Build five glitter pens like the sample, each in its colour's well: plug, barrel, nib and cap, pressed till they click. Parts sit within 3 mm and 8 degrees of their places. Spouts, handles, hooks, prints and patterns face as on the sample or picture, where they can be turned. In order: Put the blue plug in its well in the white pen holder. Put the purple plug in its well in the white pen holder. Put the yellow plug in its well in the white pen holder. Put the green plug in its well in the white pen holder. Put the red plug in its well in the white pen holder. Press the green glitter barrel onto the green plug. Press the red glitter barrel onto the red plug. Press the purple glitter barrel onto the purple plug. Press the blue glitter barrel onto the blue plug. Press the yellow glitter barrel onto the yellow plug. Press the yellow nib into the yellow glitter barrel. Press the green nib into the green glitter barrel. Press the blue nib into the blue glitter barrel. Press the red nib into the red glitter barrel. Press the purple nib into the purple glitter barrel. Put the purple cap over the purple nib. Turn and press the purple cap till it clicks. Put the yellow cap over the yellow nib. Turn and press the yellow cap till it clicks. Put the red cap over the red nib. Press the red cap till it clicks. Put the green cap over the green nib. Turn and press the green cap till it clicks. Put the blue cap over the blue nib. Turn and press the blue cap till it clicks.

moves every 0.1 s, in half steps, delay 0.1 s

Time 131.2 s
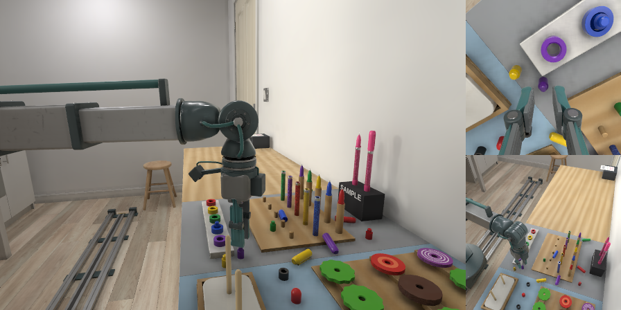C513 R504568369500600500535500594022e479511370

R500524500
hold
R498508499500500500478
hold
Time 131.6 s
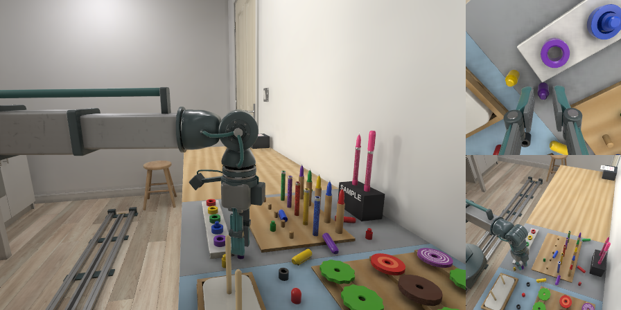C513 R504571369500600500535500594022e479513370

hold
hold
hold
hold
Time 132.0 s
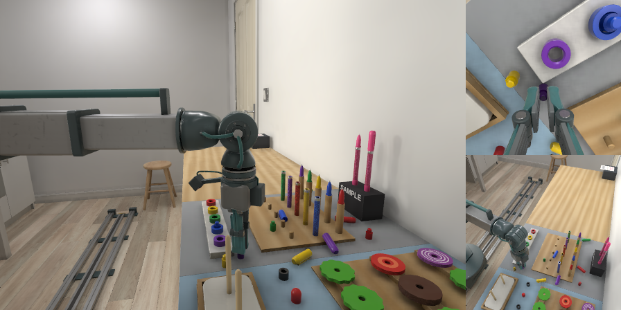C513 R504571368500600500535500594008e479514370

R499496502500498500500
R498484503500490500500
R491468509500474500500
R470454522500446500500
